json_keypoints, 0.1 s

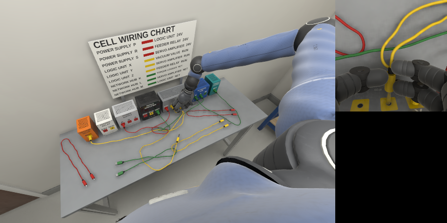R 653 -398 49, 8 16 -98, 0 99 16, 4, tips 0 -15 159, 15 9 161, -15 13 161. Base. Head -26 52. Camera 124 -42 827, 56 -27 -79, -44 -90 0
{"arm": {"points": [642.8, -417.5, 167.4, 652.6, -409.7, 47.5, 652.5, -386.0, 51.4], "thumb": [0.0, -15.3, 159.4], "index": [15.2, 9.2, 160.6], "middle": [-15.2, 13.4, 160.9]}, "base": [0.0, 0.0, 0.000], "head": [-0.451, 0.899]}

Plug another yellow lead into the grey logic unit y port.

{"arm": {"points": [648.4, -417.5, 166.9, 658.4, -408.0, 47.3, 658.3, -387.9, 50.6], "thumb": [0.0, 4.6, 145.3], "index": [15.2, -6.1, 150.3], "middle": [-15.2, -4.7, 150.7]}, "head": [-0.452, 0.899]}
